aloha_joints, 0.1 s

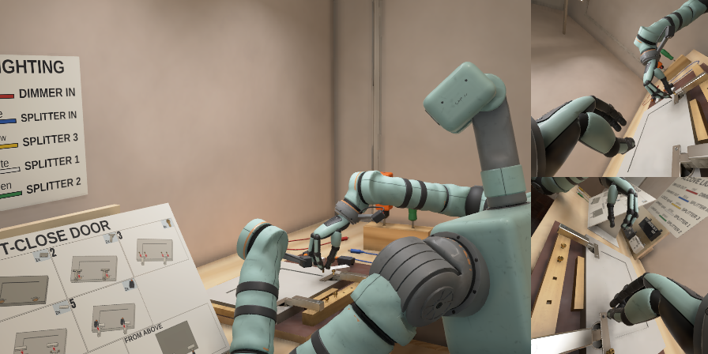R joints 82 56 -53 105 104 -71 24, 544 -61 79, 3 7 -100, 49 87 7, 2, tips 13 32 105, 18 47 105, 4 47 106. L joints 38 38 0 132 76 -78 28, 514 130 135, 45 -41 -79, -58 54 -61, 22, tips 13 -22 104, 18 -56 105, 4 -57 106. Torso joints 163. Base. Camera -410 971 490, 74 -66 -15, -67 -74 -2
[0.665, 0.655, -0.001, 2.299, 1.331, -1.360, 0.494, 0.27, 0.013, -0.022, 0.104, 0.018, -0.056, 0.105, 0.004, -0.057, 0.106, 1.424, 0.978, -0.917, 1.831, 1.810, -1.238, 0.420, 0.02, 0.013, 0.032, 0.105, 0.018, 0.047, 0.105, 0.004, 0.047, 0.106, 0.163, 0.000, 0.000, 0.000]

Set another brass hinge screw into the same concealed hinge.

[0.665, 0.655, -0.001, 2.299, 1.331, -1.359, 0.493, 0.27, 0.013, -0.022, 0.105, 0.018, -0.056, 0.105, 0.004, -0.057, 0.106, 1.409, 0.973, -0.921, 1.826, 1.791, -1.229, 0.409, 0.00, 0.013, 0.036, 0.104, 0.018, 0.045, 0.105, 0.004, 0.044, 0.105, 0.163, 0.000, 0.000, 0.000]
